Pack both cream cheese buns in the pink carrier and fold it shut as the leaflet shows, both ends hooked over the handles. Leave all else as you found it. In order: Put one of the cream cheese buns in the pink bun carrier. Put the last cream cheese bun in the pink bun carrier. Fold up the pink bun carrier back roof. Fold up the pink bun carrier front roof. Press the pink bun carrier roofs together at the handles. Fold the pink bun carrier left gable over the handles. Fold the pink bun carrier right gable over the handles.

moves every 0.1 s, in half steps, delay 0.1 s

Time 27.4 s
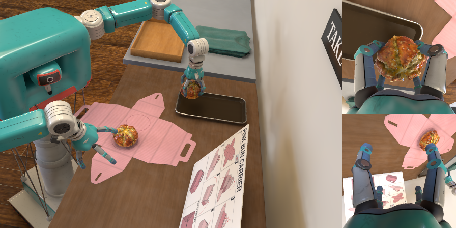C541 R458696423536588533560452563126t500427623i572500623m500572623r428500623e369662387 L535721540501600500434500425076t500547623i542500623m500458623r457500623e498650600

L410498452501526502500r504500500e503494491
L410500452500526500500t500497500r505500500e507494481
L410500450500526500500m500504500e510500478
L410500450500526500500e514502469
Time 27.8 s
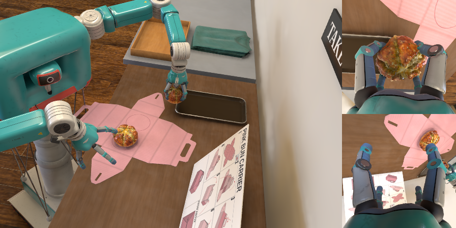C541 R458696423536588533560452563126t500427623i572500623m500572623r428500623e370662387 L519721531500600500422500437074t500546623i541500623m500459623r458500623e499649598

L410500452500524500500i495500500
L415502452500522500500
L417508454501520502500i496500500
L427520459499516502500i497500499r503500499
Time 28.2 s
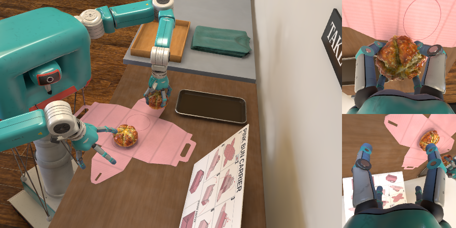C541 R458696423536588533560452563126t500427623i572500623m500572623r428500623e369662387 L497722518500600500411500455073t500545623i540500624m500459623r459500623e503651587

L435530465498508501500m500502499r502500499
L443538469500504500500t500499500m500502500
L452538473i498500500r502500500
L470526484e507514469
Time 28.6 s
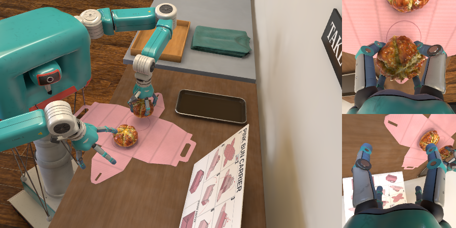C541 R458696423536588533560452563126t500427623i572500623m500572623r428500623e369662387 L484730511500600500408500460073t500546623i540500623m500459623r459500623e506657576

L488508495m500502500
hold
Lt500498500i496500500m500503500r504500500
hold
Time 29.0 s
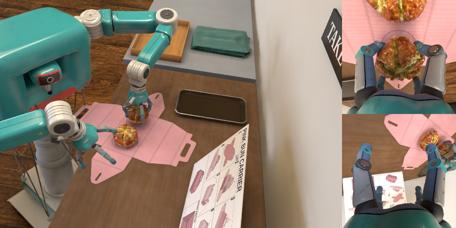C541 R458696423536588533560452563126t500427623i572500623m500572623r428500623e369662387 L481732509500600500408500460073t500546623i541500623m500459623r458500623e506658574

hold
Li497500499m500503499
L499502502t500499500r502500500
L499520504m500502500
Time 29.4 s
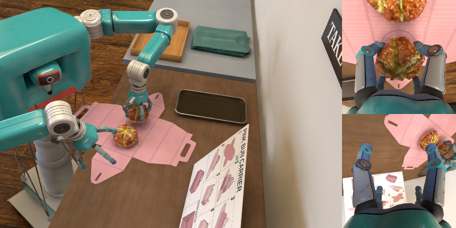C541 R458696423536587533560452563126t500427623i572500623m500572623r428500623e369662387 L481732509500600500408500460072t500545623i540500623m500459623r459500623e506658574

L502538506i498500500
L501540504
L501532502
L499516502
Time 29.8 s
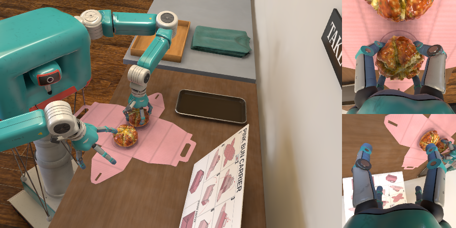C541 R458696423536588533560452563126t500427623i572500623m500572623r428500623e369662387 L482739510500600500408500460073t500545623i541500623m500459624r459500624e506662574

hold
hold
hold
L500500500t500501500i501500500m500499500r499500500
